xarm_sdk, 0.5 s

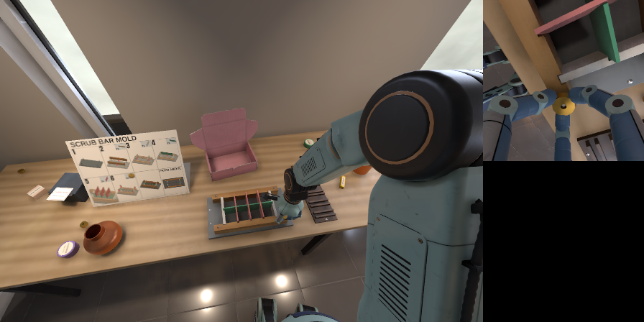R 357 95 70, 0 0 -100, 81 -59 0, 19, tips 0 -18 145, 16 6 145, -15 8 146. Base. Head 8 50. Camera 48 221 746, 64 9 -76, 14 -99 0
arm.set_servo_cartesian([356.8, 95.1, 70.0, -179.8, 0.2, 54.1])
arm.set_gripper_position(112)
arm.move_thumb(0.0, -17.7, 145.5)
arm.move_index(16.2, 5.9, 145.2)
arm.move_middle(-15.5, 7.6, 145.8)
base.move(0.0, 0.0, 0.0)
head.move(8.1, 49.9)

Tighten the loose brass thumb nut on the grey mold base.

arm.set_servo_cartesian([359.1, 94.3, 71.6, -180.2, 0.3, 31.8])
arm.set_gripper_position(23)
arm.move_thumb(0.0, -2.9, 137.8)
arm.move_index(-4.4, 3.4, 135.1)
arm.move_middle(2.5, -3.7, 134.8)
base.move(0.0, -0.1, 0.0)
